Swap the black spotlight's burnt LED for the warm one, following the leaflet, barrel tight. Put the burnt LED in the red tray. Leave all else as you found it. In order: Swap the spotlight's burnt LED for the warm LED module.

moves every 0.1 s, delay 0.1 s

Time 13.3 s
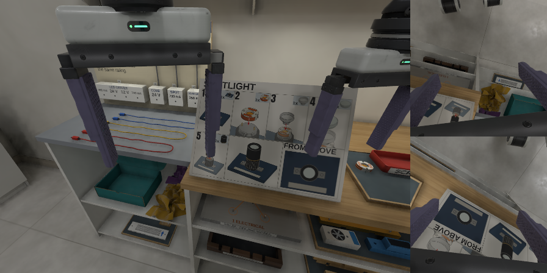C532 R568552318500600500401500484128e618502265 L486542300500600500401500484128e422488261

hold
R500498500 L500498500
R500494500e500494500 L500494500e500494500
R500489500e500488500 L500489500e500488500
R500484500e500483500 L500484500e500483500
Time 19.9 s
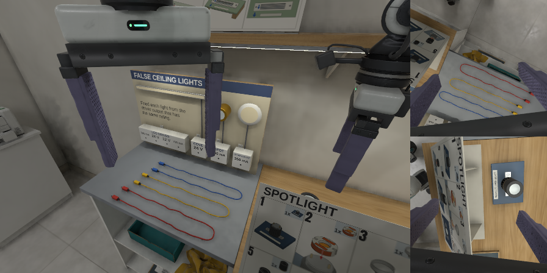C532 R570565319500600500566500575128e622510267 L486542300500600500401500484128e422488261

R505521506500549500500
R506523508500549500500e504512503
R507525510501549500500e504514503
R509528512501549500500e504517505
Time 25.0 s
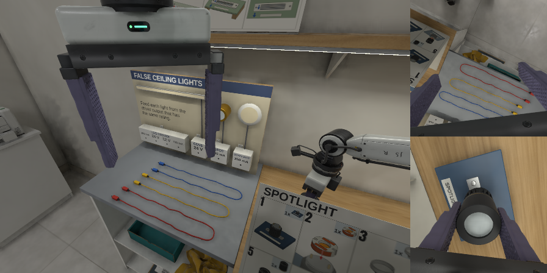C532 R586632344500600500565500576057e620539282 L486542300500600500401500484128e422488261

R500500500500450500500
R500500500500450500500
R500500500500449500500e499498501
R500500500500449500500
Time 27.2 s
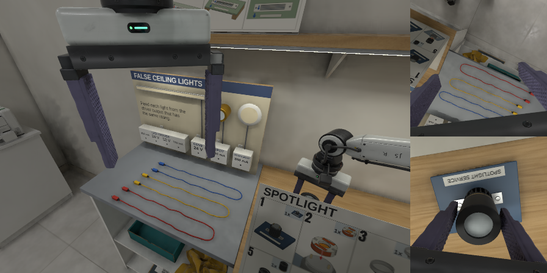C532 R586633344500600500432500573067e620541282 L486543300500600500401500484128e422488262

R500500500500551500500
R500500500500551500500
R500500500500550500500e500496499
R500500500501550500500
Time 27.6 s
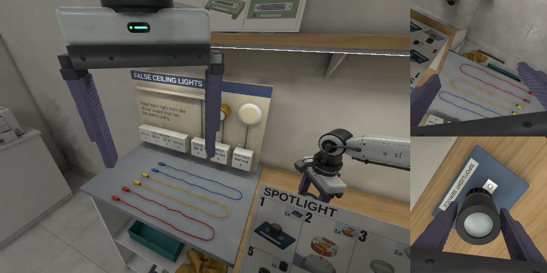C532 R586633344500600500502500600067e620540282 L486543300500600500401500484128e422488262

R499500500500550500500
R500500500500550500500
R500500500500551500500
R500500500500551500500e500496499
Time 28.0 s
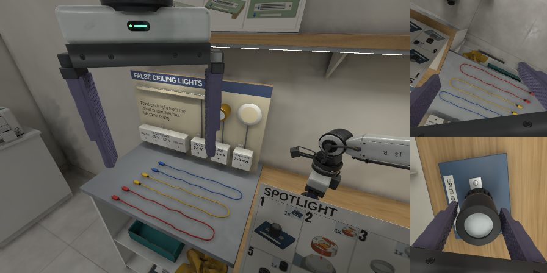C532 R586632345500600500571500571067e619540282 L486542300500600500401500484128e422488261

R500500500500550500500
R500500500500550500500
R500500500500551500500
R500500500500551500500
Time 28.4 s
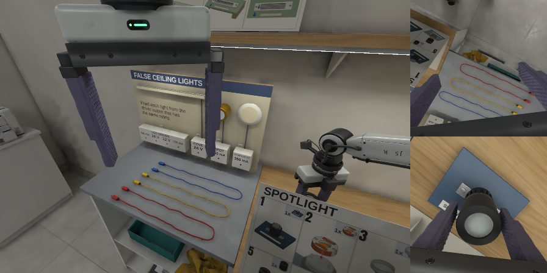C532 R586632344500600500600500501067e619539283 L486542300500600500401500484128e423488261

R500500500500550500500
R500500500500550500500e499497501
R500500500500550500500
R500499501500550500500
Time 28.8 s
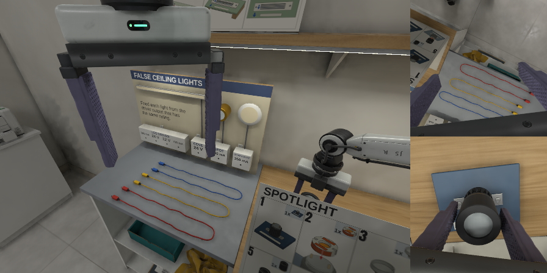C532 R586632345500600500573500431067e619539283 L486542300500600500401500484128e422488261

R500500500500551500500
R500500500500551500500e498496502
R500501499500548500500
R500500500500538500500
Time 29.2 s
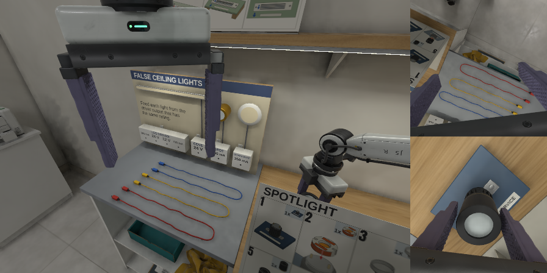C532 R586632345500600500505500400067e619538283 L485542300500600500401500484128e422488261

R500500500500526500500
R500500500500514500500
hold
hold
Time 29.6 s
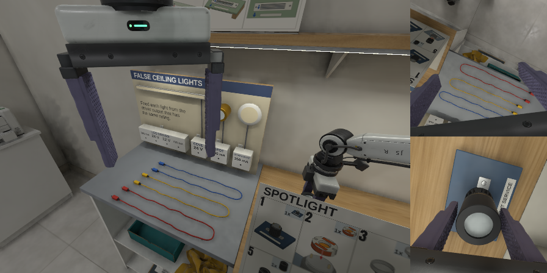C532 R586632344500600500471500404067e619537283 L486542300500600500401500484128e422488261

R500500500500499500480
hold
hold
hold
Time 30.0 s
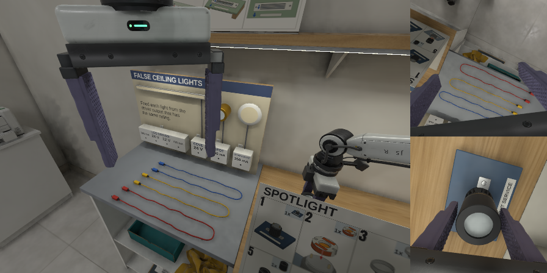C532 R586632344500600500472500404061e619537283 L486542300500600500401500484128e422488261

hold
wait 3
R500500500500479500500
R500500500500458500500
R500500500500450500500
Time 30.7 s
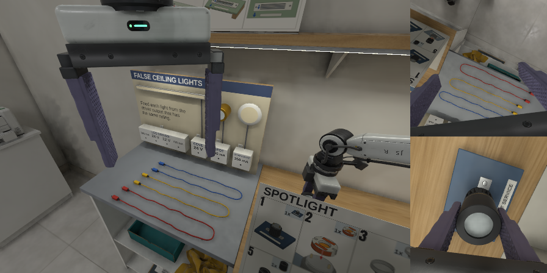C532 R586632345500600500484500401058e619537283 L486542300500600500401500484128e422488261

R500500500500450499500e499499501
R500500500500450499500
R500500500500450499500
R500500500500449499500
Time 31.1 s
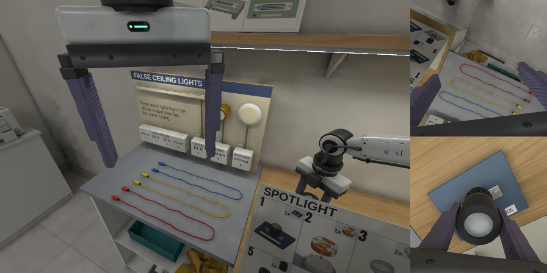C532 R586632344499600500557500418058e619538283 L486542300500600500401500484128e422488261

R500500500500449500500
R500500500500450500500e499499501
R500500500500450500500
R500500501500449500500
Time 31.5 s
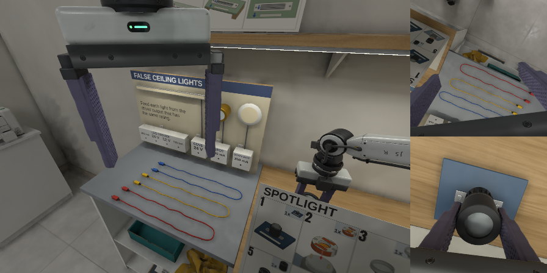C532 R586632344500600500598500480058e619539283 L485542300500600500401500484128e422488261

R500500501501449500500
R500500501501450500500
R500500500501450500500e500498500
R500500500501449500500
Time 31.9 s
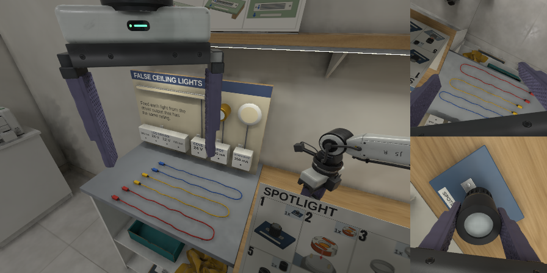C532 R586632344500600500584500554058e620540282 L486542300500600500401500484128e422488261

R500500501501449500500
R500500501501450500500
R500500500500450500500
R500500500500449500500
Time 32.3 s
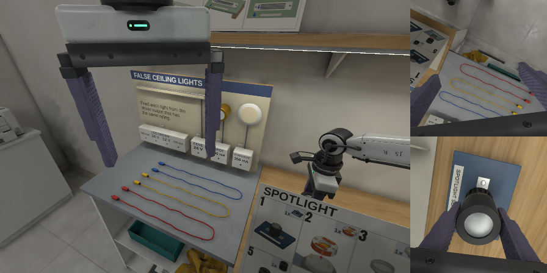C532 R586632344500600500523500597058e619540282 L486542300500600500401500484128e422488261

R499500500500449500500e500500500
R499500500500450500500
R499500500500450501500
R499500500500450501500
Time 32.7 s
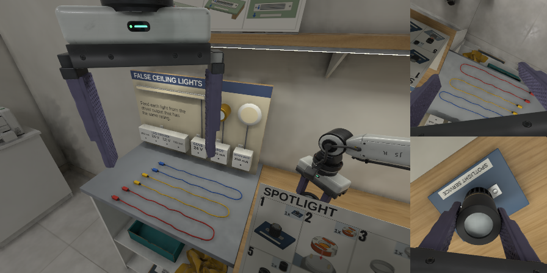C532 R586632344500600500457500590058e620540282 L486542300500600500401500484128e422488261

R500500500500451500500e499498501
R500500500500461500500
R499500500500474500510
R500500500500486500500
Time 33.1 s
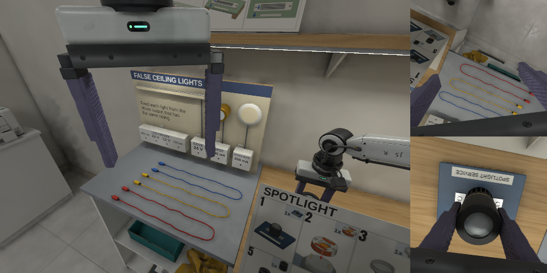C532 R586632345500600500406500534058e620540282 L485542300500600500401500484128e422488261

hold
hold
hold
R500500500
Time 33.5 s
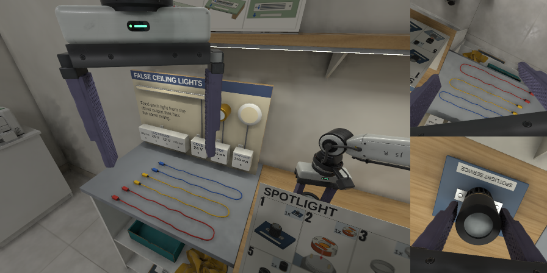C532 R586632345500600500402500522068e620540282 L486542300500600500401500484128e422488261

hold
hold
R500500500500521500500
R500500500500543501500
R500500500500550501500
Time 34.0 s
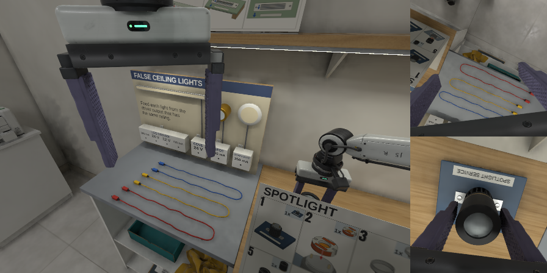C532 R586632345500600500410500543068e620540282 L486542300500600500401500484128e422488261

R500500500500550500500e499498501
R500500500500551500500
R500500500500551500500
R500500500500550500500
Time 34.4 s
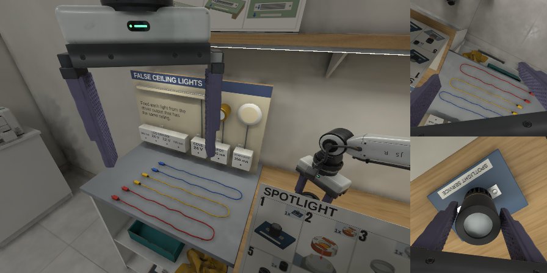C532 R586632345500600500456500590068e620540282 L486542300500600500401500484128e422488261

R500500500500550500500e499498501
R500500500500551500500
R500499500500551500500
R500500500500550500500e500496499
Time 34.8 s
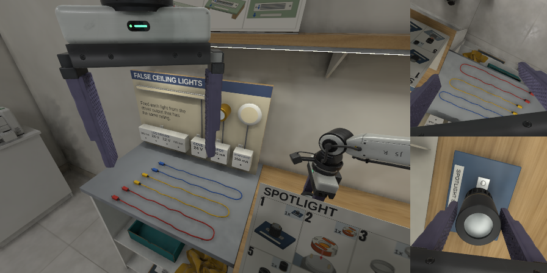C532 R586632345500600500540500592068e620540282 L486542300500600500401500484128e422488261

R500500500500550500500
R500500500500550500500
R500500500500550500500
R500500500500551500500
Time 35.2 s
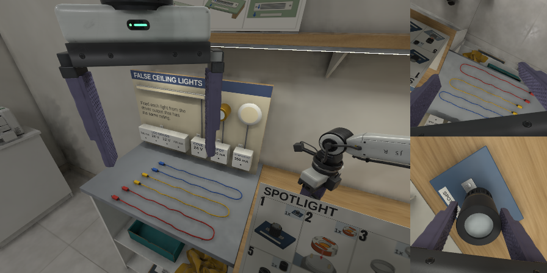C532 R586632344500600500592500539068e619539283 L486542300500600500401500484128e423488261

R500500500500551500500e499497501
R501500500500550500500
R500500500500550500500
R500500500500551500500
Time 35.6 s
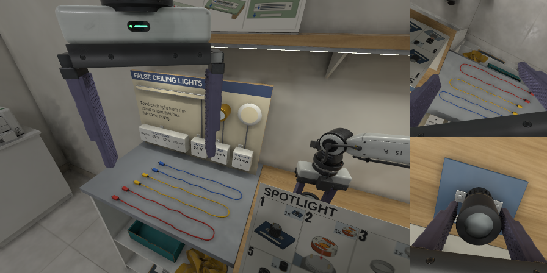C532 R586632345500600500593500464068e619538283 L486542300500600500401500484128e422488261

R500500500500551500500
R500500500500550500500e498496502
R500500500500550500500
R500500500500550500500
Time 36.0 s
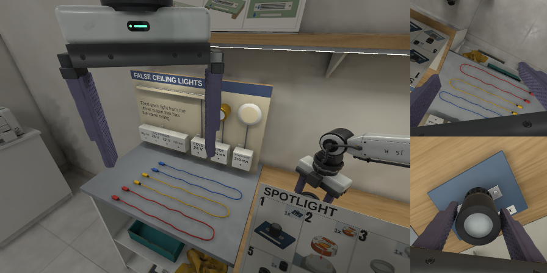C532 R586632345499600500542500409068e619538283 L485542300500600500401500483128e422488261

R500500499500548500500
R500500500500539500500
R500500500499527500500
R500500500499513500500
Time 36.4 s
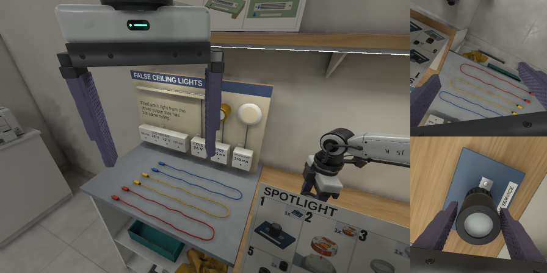C532 R586632345499600500479500402068e619537282 L486542300500600500401500484128e422488261

R500500500500504500500
hold
R500500500500500500480
hold
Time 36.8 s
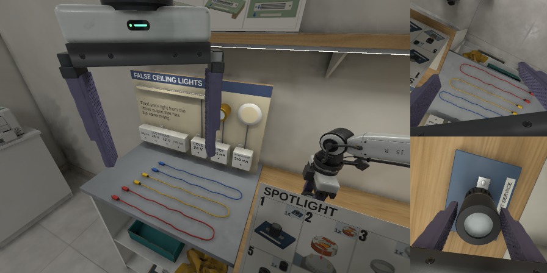C532 R586632344499600500471500404068e619537283 L486542300500600500401500484128e422488261

hold
hold
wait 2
R500500500500478500500
R500500500500457500500e500500500
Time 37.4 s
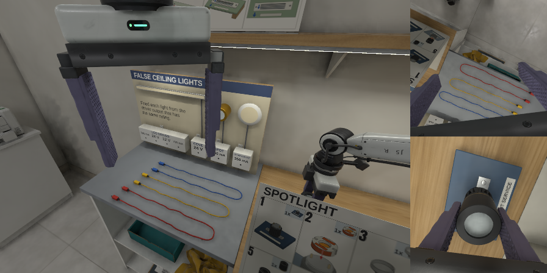C532 R586632344499600500471500404058e619537283 L486542300500600500401500484128e422488261

R500500500500450500500
R500500500500450500500
R500500500500450500500
R500500500501449500500e500499500
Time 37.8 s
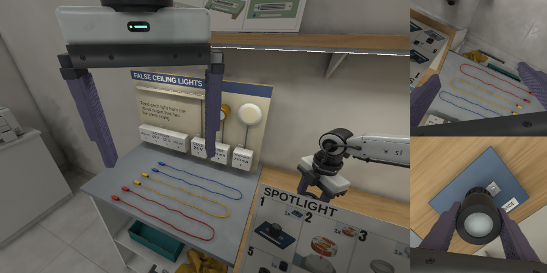C532 R586632344500600500540500408058e619538283 L486542300500600500401500484128e422488261

R500500500501449500500
R500500500501450500500
R500500500500450500500
R500500500500449500500
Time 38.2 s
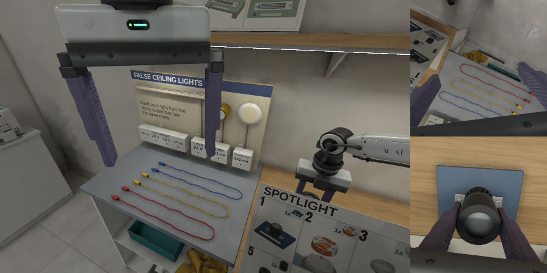C532 R586632344500600500592500462058e619538283 L485542300500600500401500484128e422488261

R500500500500449500500e500500500
R500500500500450500500
R500500500500450501500
R500500500500449501500
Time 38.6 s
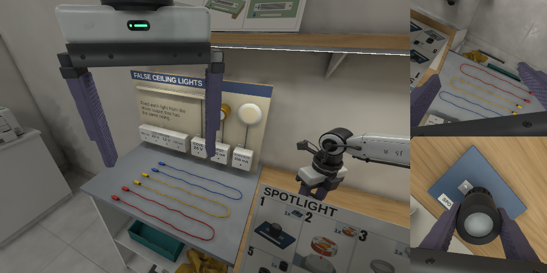C532 R586632344500600500593500537058e619539282 L486542300500600500401500484128e422488261

R499500500500449501500e500499500
R499500500500450501500
R499500500500450501500
R499500500500450501500
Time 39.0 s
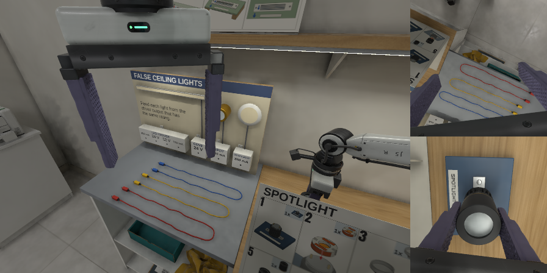C532 R586632344500600500541500591058e620539282 L486543300500600500401500484128e422488262

R499500500500449501500
R499500500500449501500e500500500
R499500500499450500500
R499500500499450500500
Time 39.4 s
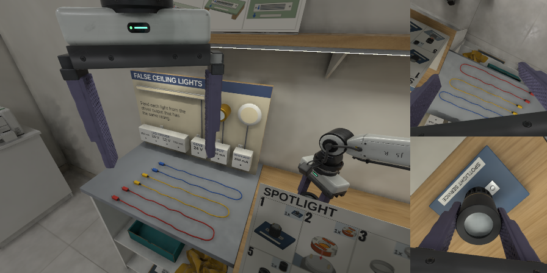C532 R586632345500600500466500594058e620540282 L485543300500600500401500484128e422488262

R500500500499449500500
R500500499499451500500
R500500499499462500500e499499501
R500500499499474500510
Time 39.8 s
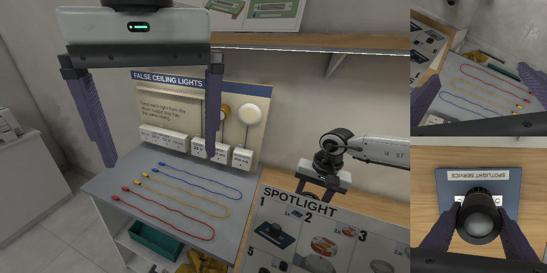C532 R586632345500600501411500545058e620541282 L485542300500600500401500484128e422488261

R500500500499486500500
hold
hold
R500500500
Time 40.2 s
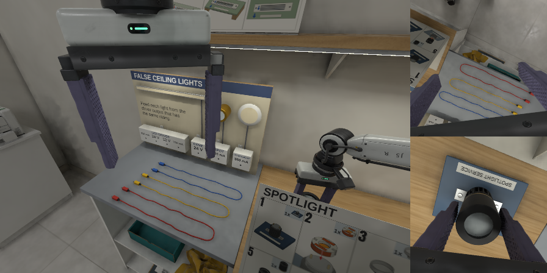C532 R586632345500600500402500522068e620541282 L486543300500600500401500484128e422488262

hold
hold
R500500500500521500500
R500500500500543500500
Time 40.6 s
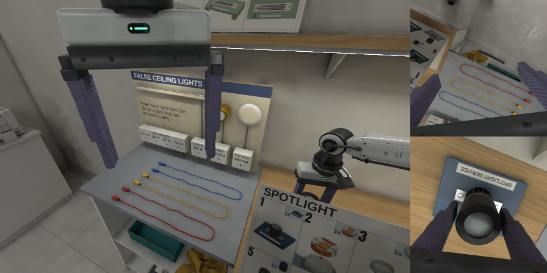C532 R586632345500600500403500526068e620541282 L486543300500600500401500484128e422488262

R500500500500550500500e500496499
R500500500500550500500
R500499500500550500500
R500500500500551500500
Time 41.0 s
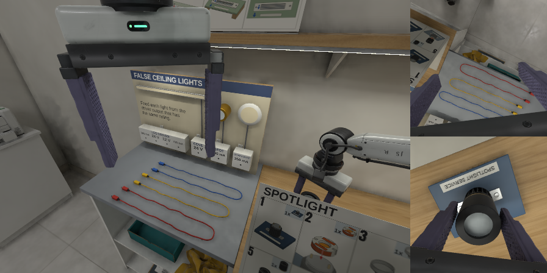C532 R586632345500600500447500585068e620540282 L486542300500600500401500483128e422488261

R500501500500551500500
R500500500500550500500
R500500500500550500500e499497501
R500500500500550500500
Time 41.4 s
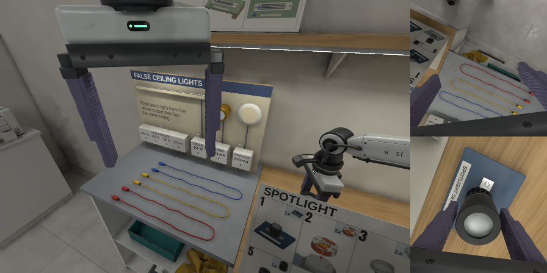C532 R586632344500600500521500598068e620540282 L486542300500600500401500484128e422488261

R500499500500551500500
R500500500500551500500
R500500500500550500500
R500500500500550500500e499497501
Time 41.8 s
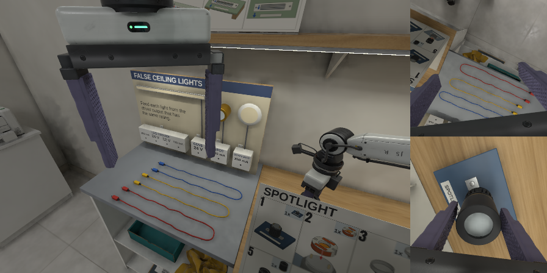C532 R586632344500600500578500563068e620540282 L486543300500600500401500484128e422488261

R500500500500550500500
R500500500500550499500
R500501499500551499500
R500500500500551500500e499498501
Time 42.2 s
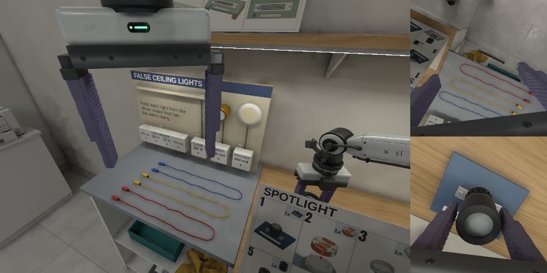C532 R586632344500600500598500482068e619539282 L486543300500600500401500484128e422488262

R500500500500550500500
R500499500500550500500
R500500500500550500500
R500500500500551500500e500496499
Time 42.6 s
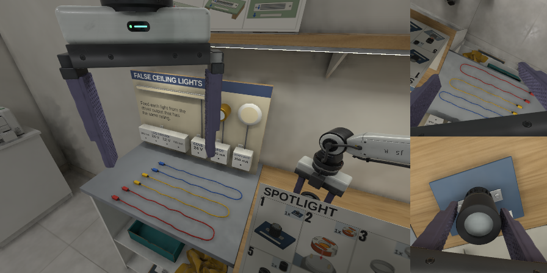C532 R586632344500600500558500419068e619538282 L486542300500600500401500484128e422488261

R500500500500551500500
R500500500500548500500
R500500500500538500500
R500500500500526500500
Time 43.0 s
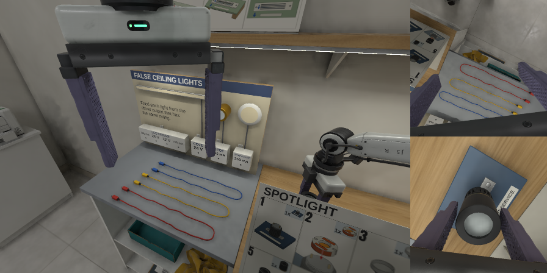C532 R586631344500600500489500401068e619537283 L486542300500600500401500484128e422488261

R500500500500514500500
hold
hold
R500500500500500500480
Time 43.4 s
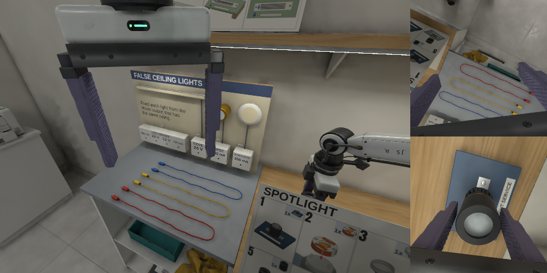C532 R586631344500600500471500404068e619538282 L486542300500600500401500484128e422488261

hold
hold
hold
hold
hold
